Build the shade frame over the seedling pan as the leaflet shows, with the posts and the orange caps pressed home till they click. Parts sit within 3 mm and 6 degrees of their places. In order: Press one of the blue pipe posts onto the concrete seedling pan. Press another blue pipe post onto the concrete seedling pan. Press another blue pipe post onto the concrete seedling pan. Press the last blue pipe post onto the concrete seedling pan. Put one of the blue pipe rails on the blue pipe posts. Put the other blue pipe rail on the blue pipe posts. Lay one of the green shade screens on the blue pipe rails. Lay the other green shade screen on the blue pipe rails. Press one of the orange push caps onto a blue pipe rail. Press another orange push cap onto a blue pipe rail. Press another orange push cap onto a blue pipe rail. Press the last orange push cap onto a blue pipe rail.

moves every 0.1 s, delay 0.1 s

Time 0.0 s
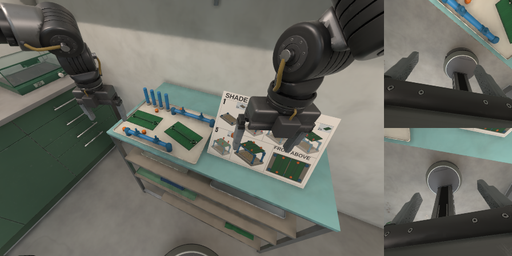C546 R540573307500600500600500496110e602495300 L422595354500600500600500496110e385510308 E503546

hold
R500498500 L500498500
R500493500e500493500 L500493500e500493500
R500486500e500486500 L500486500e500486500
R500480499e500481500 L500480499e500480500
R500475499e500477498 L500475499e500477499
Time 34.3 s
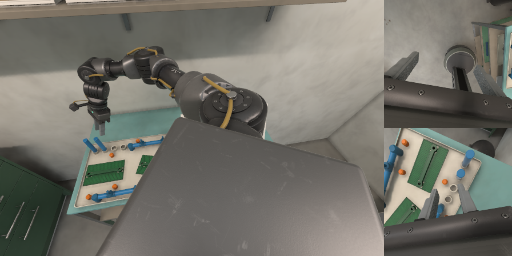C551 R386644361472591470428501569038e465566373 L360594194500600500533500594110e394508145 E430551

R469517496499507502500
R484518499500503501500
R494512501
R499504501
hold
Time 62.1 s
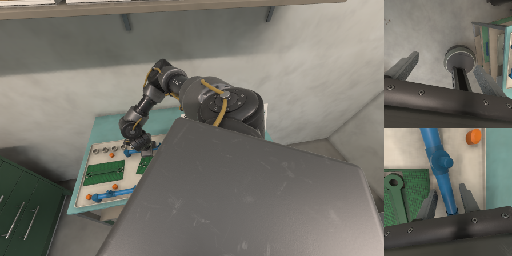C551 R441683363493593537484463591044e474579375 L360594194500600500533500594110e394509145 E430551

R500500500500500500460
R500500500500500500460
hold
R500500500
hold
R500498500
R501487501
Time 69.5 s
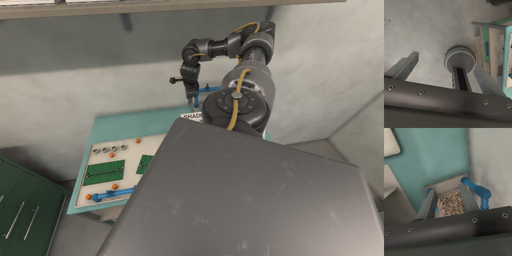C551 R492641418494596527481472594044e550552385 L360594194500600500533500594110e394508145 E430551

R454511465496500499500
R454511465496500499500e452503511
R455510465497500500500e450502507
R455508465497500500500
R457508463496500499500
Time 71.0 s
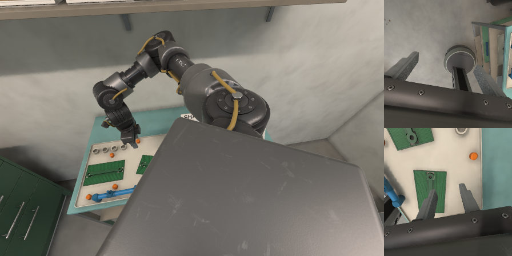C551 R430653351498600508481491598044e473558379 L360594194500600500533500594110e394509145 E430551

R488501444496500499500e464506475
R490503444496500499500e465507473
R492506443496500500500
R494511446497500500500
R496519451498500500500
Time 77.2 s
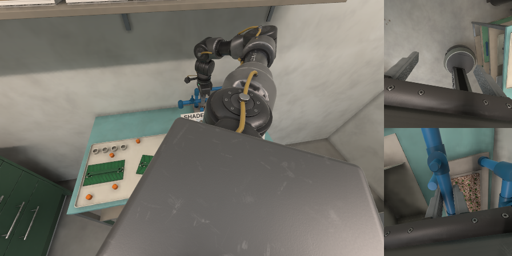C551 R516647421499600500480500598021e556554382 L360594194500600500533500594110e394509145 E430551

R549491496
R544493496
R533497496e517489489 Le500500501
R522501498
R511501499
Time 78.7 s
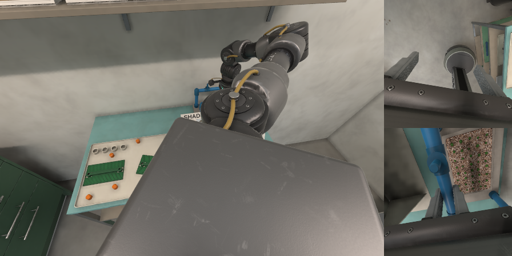C551 R543650418499600500481500598021e571549374 L360594194500600500533500594110e394508145 E430551

hold
hold
hold
R500502500499500501523
hold
hold
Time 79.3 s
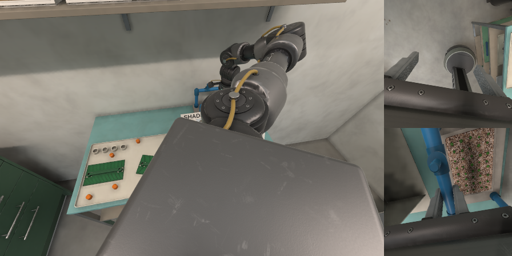C551 R543652419500600500481500598021e570550375 L360594194500600500533500594110e394508145 E430551

hold
R500500500
hold
R500497499
R500487499
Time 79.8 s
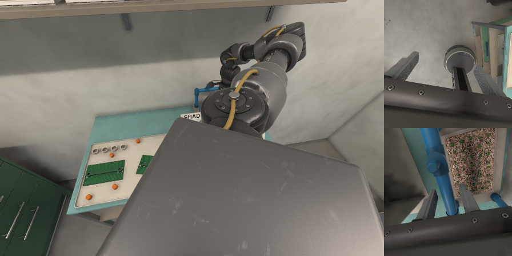C551 R543653418500600499481501598044e570550374 L360594194500600500533500594110e394508144 E430551

R499475499500500500491
R495466496
R488463492e508485494
R476468484500502500500e502480497
R463478477500503501500e496480501
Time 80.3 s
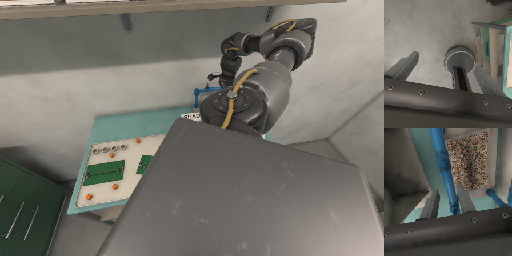C551 R541639417499600500481500598035e573545372 L360594194500600500533500594110e393509145 E430551

R454489473499503502500e492491505
R450497473499504502500e486500510
R448502475499504502500e480507514
R448504478499504502500e477511516
R447504481500504502500
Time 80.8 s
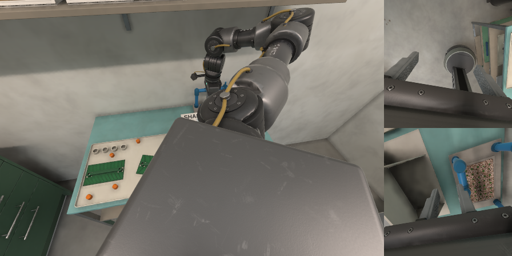C551 R517633403497600500488500599035e568541375 L360594194500600500533500594110e394508145 E430551

R446504483500504502500
R446504483500503502500
R446505481499503502500
R449506477499504502500
R453508473500504502500
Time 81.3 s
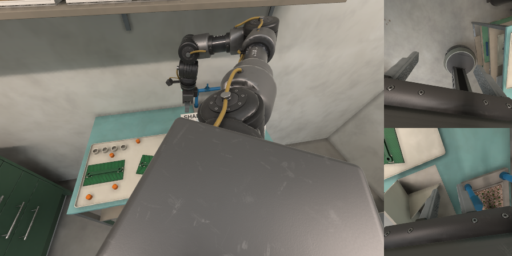C551 R489636393494600499495500600035e550549385 L360594194500600500533500594110e394508145 E430551

R459510466500504502500
R465512459500504502500
R472514454500504502500
R477516451500504502500e467512505
R482518450500503502500
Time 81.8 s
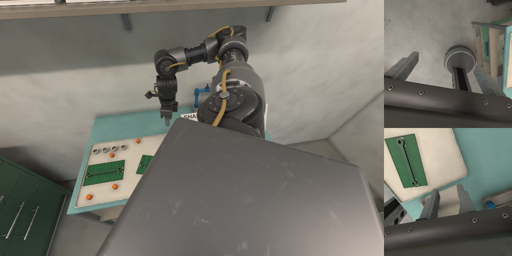C551 R468642374490600500503500600035e530557389 L360594194500600500533500594110e394508145 E430551

R484520451500503502500
R487526452500504502500
R489531454500504502500
R492535462500503502500
R495538470
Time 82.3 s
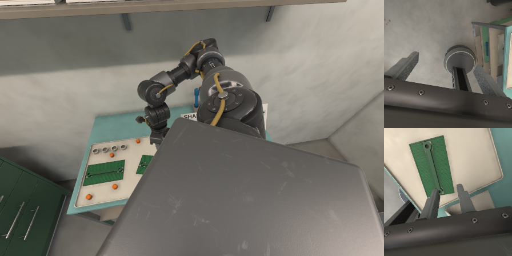C551 R460654348487599502509500600035e509568388 L360594194500600500533500594110e394508145 E430551

R498533482
R500526492
R500514498
R500505499
R500500500
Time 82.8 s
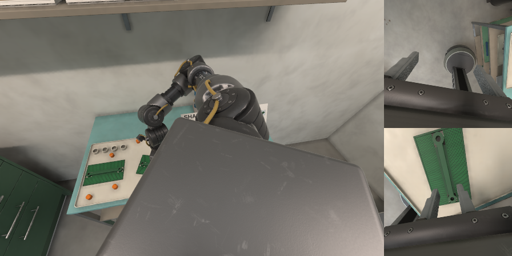C551 R459670339486599502511500599035e502579384 L360594194500600500533500594110e394508145 E430551

hold
R500501500
R500511500
R500522500
R500529501
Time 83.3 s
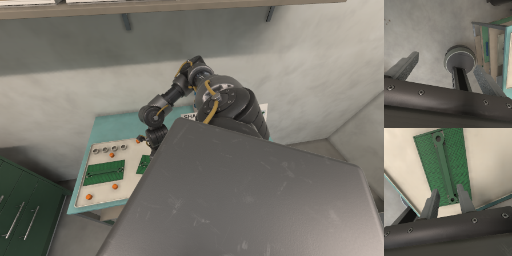C551 R459672339486599502511500599035e503580384 L360594194500600500533500594110e394508145 E430551

R500529501
R500524500
R500518499
R500509500
R501502500
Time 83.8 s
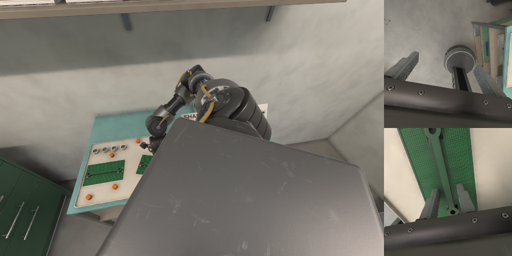C551 R458685339486599502511500599035e503588382 L360594194500600500533500594110e394508145 E430551

hold
R500500500500500500465
hold
hold
hold
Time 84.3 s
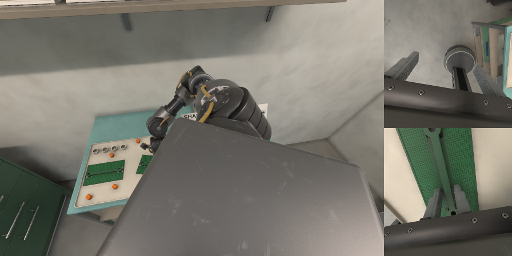C551 R459686339486599502510500599018e504588382 L360594194500600500533500594110e394508145 E430551

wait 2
R500498500
R500488501
R500475502500501500500
R501463505500504500500
R501454509500506500500
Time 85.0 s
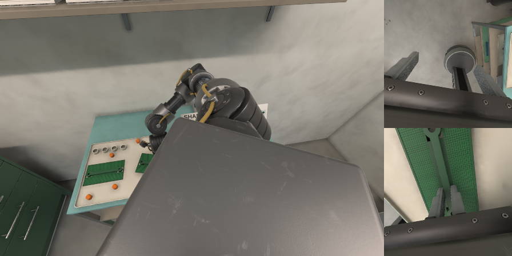C551 R459681339486599502511500599013e504585383 L360594194500600500533500594110e394508145 E430551

R502451518500509500500
R502452526500513499500
R504458534500514499500e518465510
R505464541500514499500
R507469545500514500500
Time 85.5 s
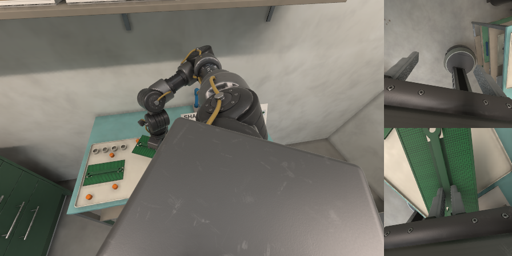C551 R460657351487599504529500596013e510569388 L360594194500600500533500594110e394508145 E430551

R509473548500514500500
R511478550500513500500
R514481550500513500500
R519483549500514500500
R525484545501514500500
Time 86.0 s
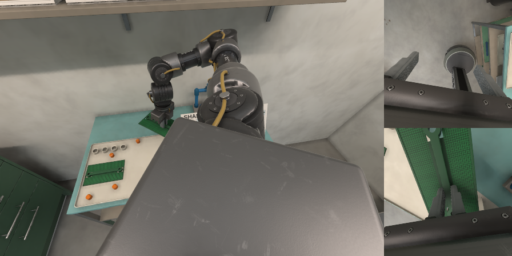C551 R464643376488599507552500585013e527558390 L360594194500600500533500594110e394508145 E430551

R535485537501513500500
R543485528500513500500
R549487521500513500500
R552489516501514500500
R553491514500514500500e543485481
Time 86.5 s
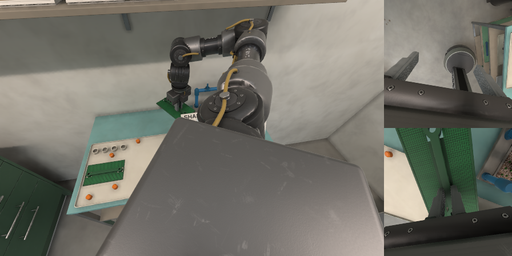C551 R484635395490599510572500570013e548549385 L360594194500600500533500594110e394508145 E430551

R552493515500513500500e541486479
R552494518500513500500e538486478
R551495521500513500500e532488479
R549496524500514500500e525491482
R549497527500514499500e520494485
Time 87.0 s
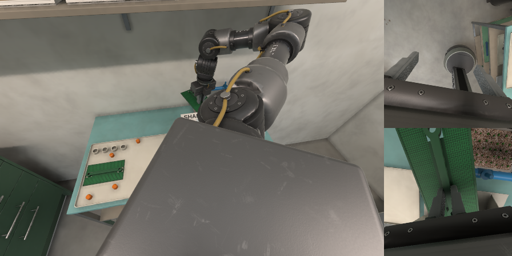C551 R512631405493599512587501550013e569541375 L360594194500600500533500594110e394508145 E430551

R548498529500513499500
R547499530501513500500
R546500530501513500500
R546500531501512500500
R542501530500507499500
